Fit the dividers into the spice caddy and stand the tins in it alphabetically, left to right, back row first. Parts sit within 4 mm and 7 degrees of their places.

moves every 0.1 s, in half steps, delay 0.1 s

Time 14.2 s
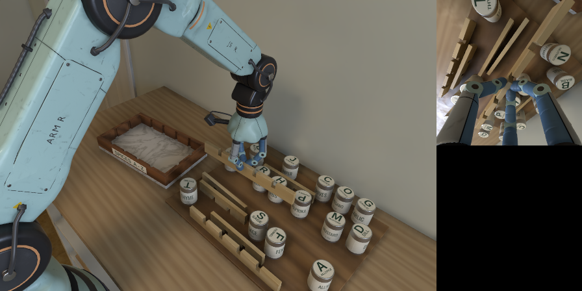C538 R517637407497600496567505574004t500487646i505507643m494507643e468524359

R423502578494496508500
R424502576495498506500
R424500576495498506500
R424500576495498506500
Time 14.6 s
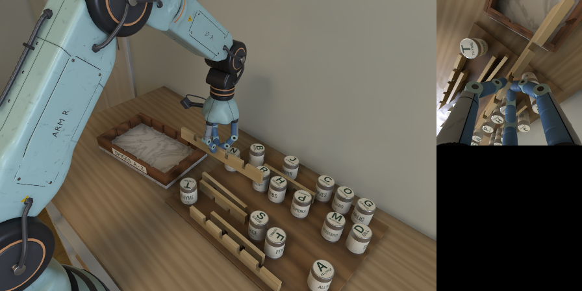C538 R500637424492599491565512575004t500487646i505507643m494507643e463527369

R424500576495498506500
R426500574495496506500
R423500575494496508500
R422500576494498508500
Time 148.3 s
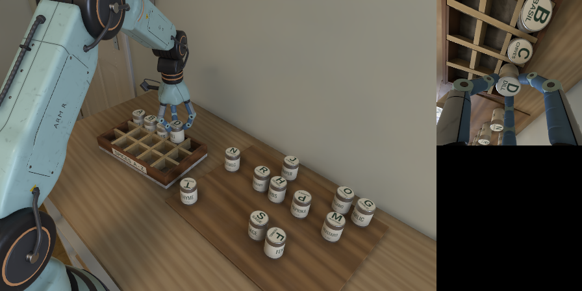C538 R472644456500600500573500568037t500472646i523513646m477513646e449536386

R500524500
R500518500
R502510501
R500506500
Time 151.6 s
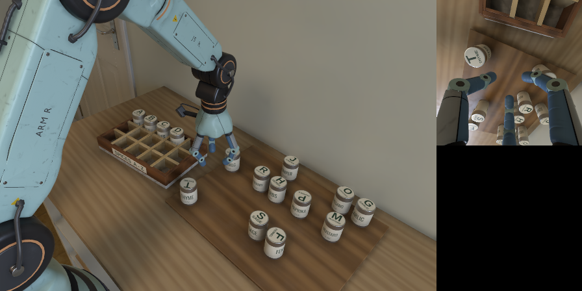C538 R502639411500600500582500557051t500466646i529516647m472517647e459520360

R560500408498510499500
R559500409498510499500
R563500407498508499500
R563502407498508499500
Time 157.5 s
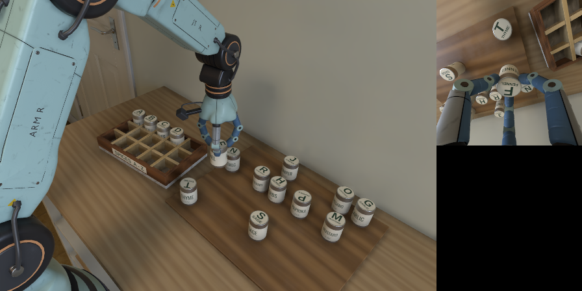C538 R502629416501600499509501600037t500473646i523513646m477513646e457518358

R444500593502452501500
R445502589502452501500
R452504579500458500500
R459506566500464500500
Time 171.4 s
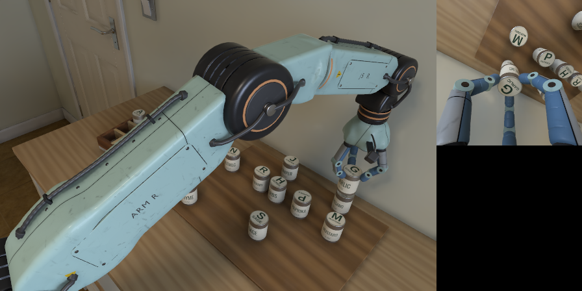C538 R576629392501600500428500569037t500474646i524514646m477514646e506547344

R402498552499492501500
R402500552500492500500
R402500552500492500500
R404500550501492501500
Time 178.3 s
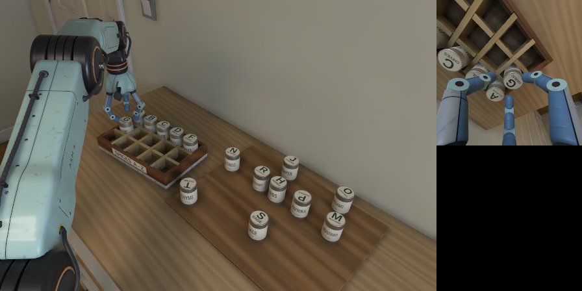C538 R433642469500600501407500536050t500466646i528517646m471517646e437561385

R584488451499504499500
R592494448499504499500
R592498448500504500500
R591500447500504500500
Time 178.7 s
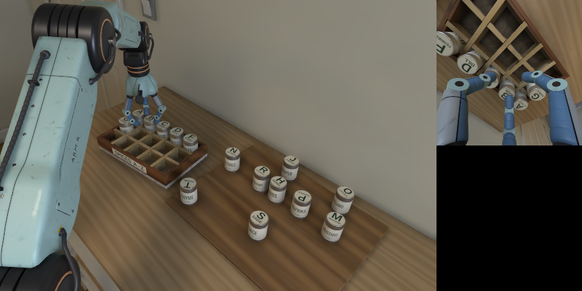C538 R451639458500600501408500539051t500466646i529517646m471517646e446547377

R591500447499504499500
R592500448499504499500
R591500447
R592500445499504499500
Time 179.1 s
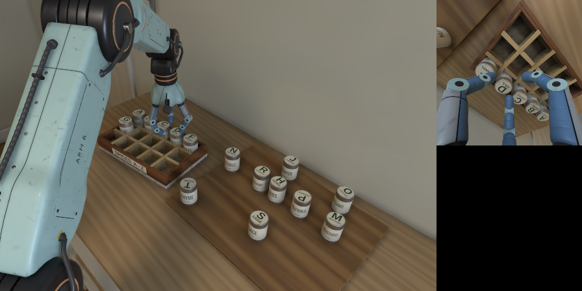C538 R471639446500600501409500541051t500466646i529517646m471517646e456538370

R591500447
R589500448499504501500
R591500447499504501500
R592500448499504499500
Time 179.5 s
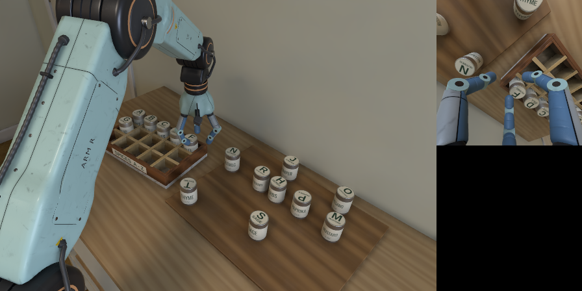C538 R491639434500600500410499544051t500466646i529517646m471517646e465534363

R592500448499504499500
R591500447499504499500
R592500445
R591500447499504499500
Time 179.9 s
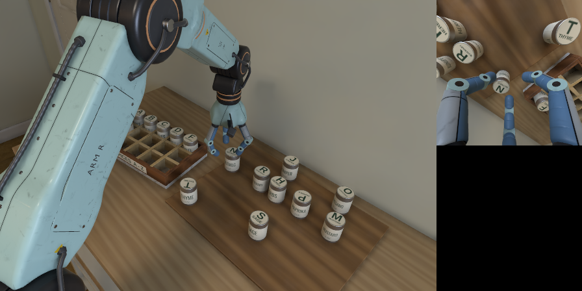C538 R512639422500600500411500547051t500466646i529517646m471517646e474532357

R591500447
R589502448500504500500
R581504454500504500500
R568504461
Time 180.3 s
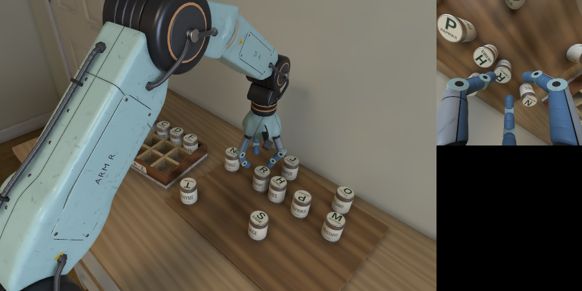C538 R531639410499600500413499549051t500466646i529517646m471517646e483533352

R554504469500502497500
R537506478
R523508486
R514508492
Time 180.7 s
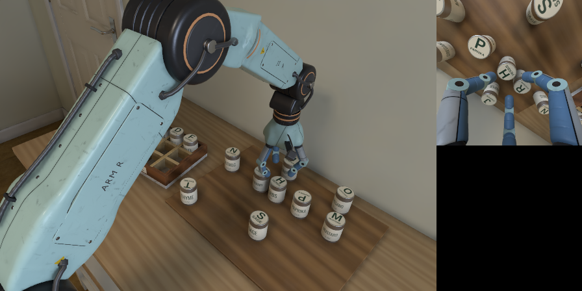C538 R542641404500600500413500550051t500466646i529517646m471517646e489534349

hold
hold
hold
hold
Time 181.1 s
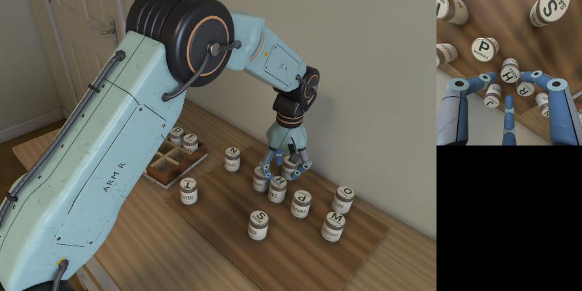C538 R543641403501600500413500550051t500466646i529517646m471517646e490535349

R499514499500502500500
R496530496
R497536497
R499530499
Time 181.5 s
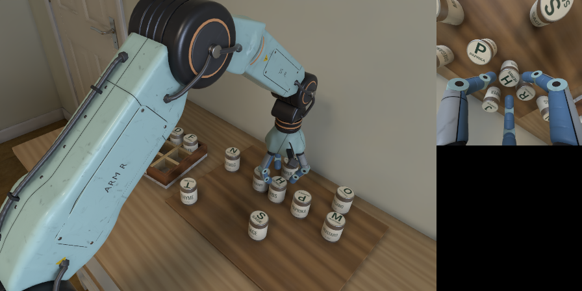C538 R542645403501600500414500551051t500466646i529517646m471517646e490536349

R500526500
R500520500
R500512500
R500508500
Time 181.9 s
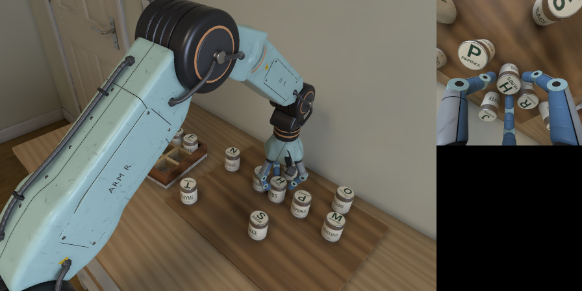C538 R542651403500600500414500551051t500466646i529517646m471517646e492538351

hold
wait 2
Rt500503500i496498500m504498500
hold
Rm504498500
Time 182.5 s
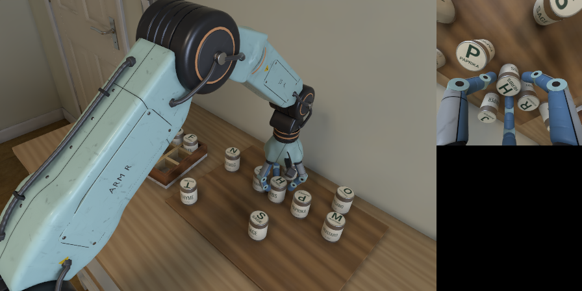C538 R542651403501600500414500551048t500467646i528516646m473516646e492539351

Rt500503500i497498500m504498500
Rt500503500i497498500m504498500
Rt500503500i497498500m504498500
Rt500501500i497498499m503498499
Rt500508498i489494496m511493495
Rt500514494i481489491m519489490
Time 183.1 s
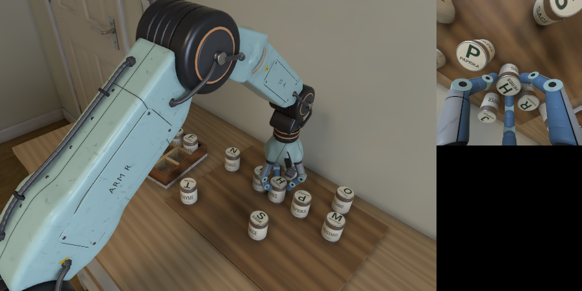C538 R542651403501600500414500551041t500470646i525514647m477514647e492539351

Rt500517494i479488490m521488489
hold
hold
hold
Rt500515494
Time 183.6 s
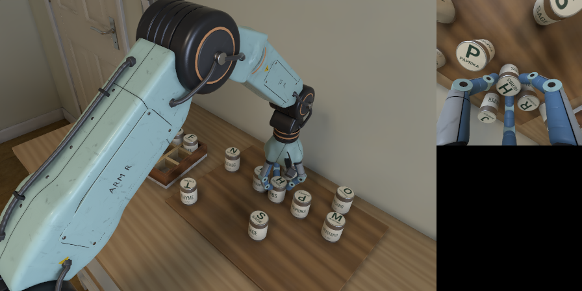C538 R542651403501600500414500551037t500472646i523513646m478513646e492539351

R500494500
R500486500
R500472500
R500458500
R497442500499500501500
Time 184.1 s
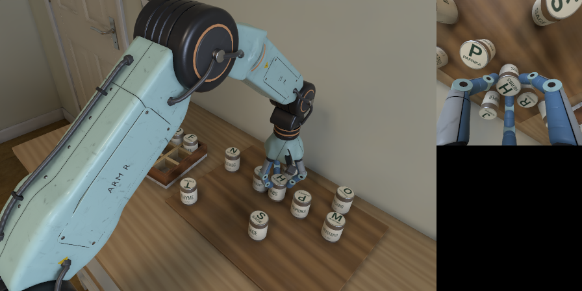C538 R542647403501600500414500551037t500472646i523513646m478513646e490536350

R494430503
R474432514500498500500
R445448532500494500500
R421466545500494500500
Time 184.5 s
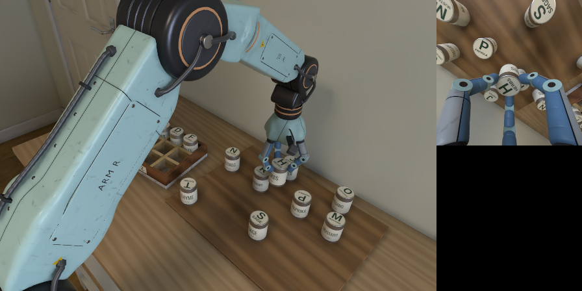C538 R540634404500600500414500550037t500472646i523513646m478513646e487532347

R414484549499494501500
R414494549499492501500m519488490
R412500551501492501500
R411500552501494501500
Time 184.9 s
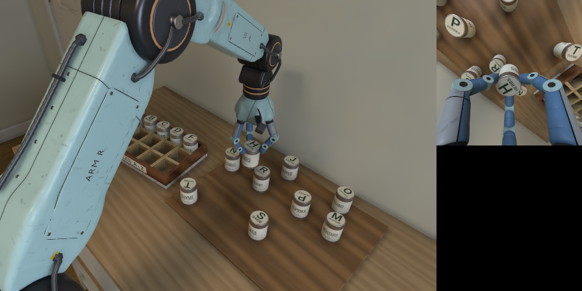C538 R522629415500600499411501546037t500472646i523513646m478513646e477528350

R411500552500494500500
R411500552500492500500
R409500551501492501500
R412500551501494501500
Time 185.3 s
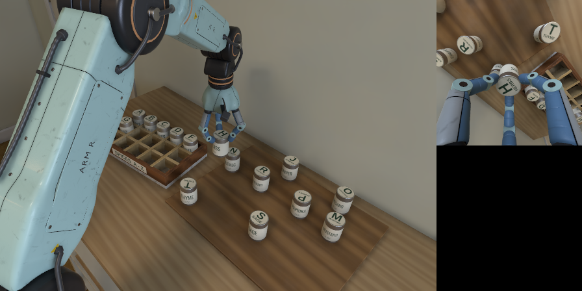C538 R502629426501600499409501541037t500472646i523513646m478513646e469528355

R411500552501494501500
R412500551500492503500
R408498552499492501500
R411500552500494500500
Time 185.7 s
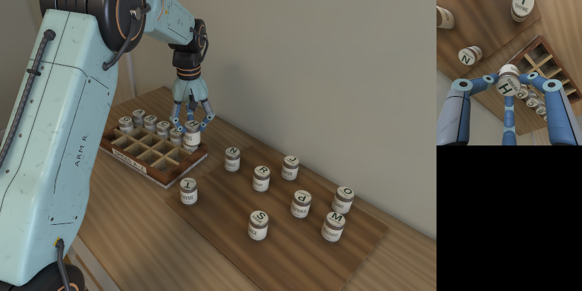C538 R482629438500600500407500536037t500472646i523513646m478513646e461531361

R411500552501494501500
R412500551501492501500
R412500551501492501500
R415502548501494501500
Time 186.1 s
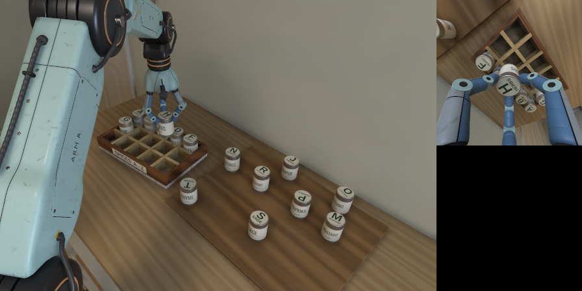C538 R463629449500600499405500531037t500472646i523513646m478513646e453536368

R422504543500494500500
R435506536
R448510529501496501500
R465510521
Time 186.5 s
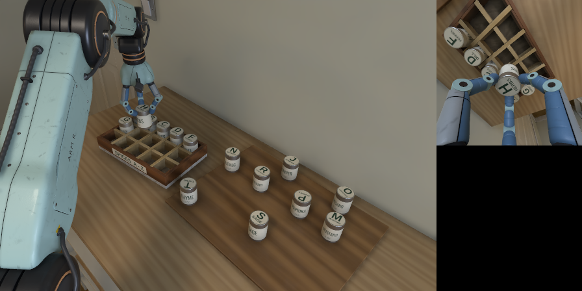C538 R446630459501600499404501527037t500472646i523513646m478513646e445544375

R477512514
R490508507t500516493i481487490m519488491
R496504501500498500500
hold
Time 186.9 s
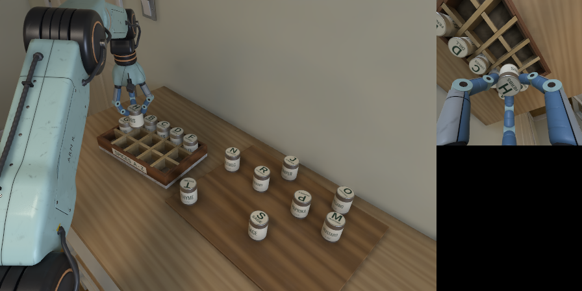C538 R440633462500600500403500526037t500472646i523513646m478513646e442548378

R500500500
hold
hold
R499508501
R499518501
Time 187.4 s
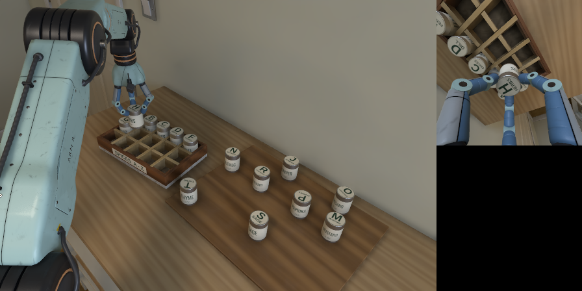C538 R440633463500600500403500525037t500472646i523513646m478513646e442549378

R500528503
R501530501
R500528500
R500520500
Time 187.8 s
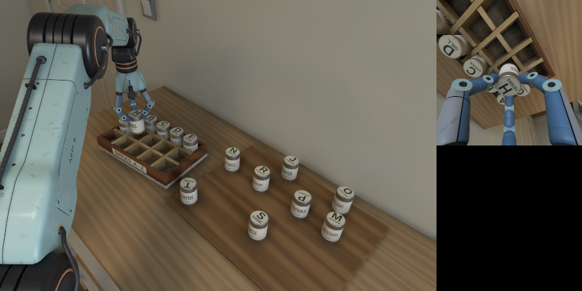C538 R440639463500600499403500525037t500472646i523513646m478513646e442551380

R500516500
R500516500
R500520500
R500524500
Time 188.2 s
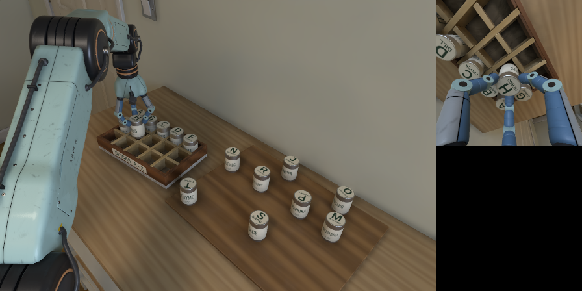C538 R440643463500600500403500525037t500472646i523513646m478513646e442552380

R500526500
R500526500
R500518500
R500510500
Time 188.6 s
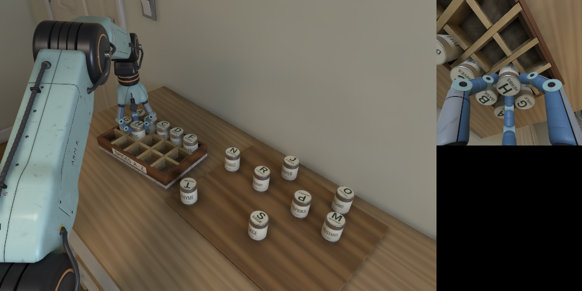C538 R440649463500600499403500525037t500472646i523513646m478513646e442555382

R500506500
R500504500
R500502500
hold
